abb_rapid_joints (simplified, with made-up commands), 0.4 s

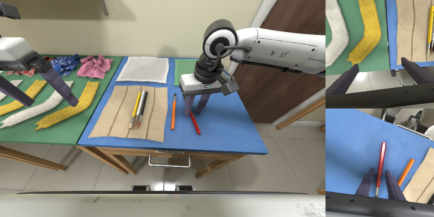R joints 96 35 -89 111 -84 93 -113, 408 -118 824, 0 0 -100, -16 99 0, 35. L joints -19 120 33 114 120 -88 37, 370 340 928, 0 0 -100, 0 -100 0, 128. Torso joints 215. Base. Head 0 52. Camera 145 0 1177, 62 0 -78, 0 -100 0
T_ROB_R: MoveAbsJ [95.8,35.3,-88.7,110.6,-84.2,92.5,-113.5], v10, fine, tool0;
T_ROB_R: g_MoveTo 35.0;
T_ROB_L: MoveAbsJ [-19.1,119.6,32.7,114.0,119.7,-88.0,36.8], v10, fine, tool0;
T_ROB_L: g_MoveTo 128.0;
Set_torso [215.0];
Set_base [0.0,0.0,0.0];
Set_head [0.1,51.6];

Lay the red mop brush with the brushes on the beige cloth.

T_ROB_R: MoveAbsJ [94.5,35.2,-89.5,110.8,-85.6,91.6,-113.3], v40, fine, tool0;
T_ROB_R: g_MoveTo 32.0;
Set_head [0.2,51.6];
